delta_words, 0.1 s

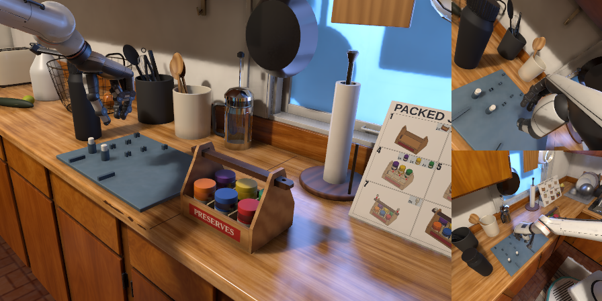R -314 322 1026, 12 99 0, 51 -6 86, 29, tips 22 41 177, 33 91 178, 9 91 178, -14 57 94, -30 56 84. Base. Camera 495, 1 38 92, 100 -2 0

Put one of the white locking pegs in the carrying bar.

R left 37 down 15 away 29 tipaway 2 ccw 3 tipleft 2 close 1t500500500i500500500m500500500r500500499l500500500 B500500500
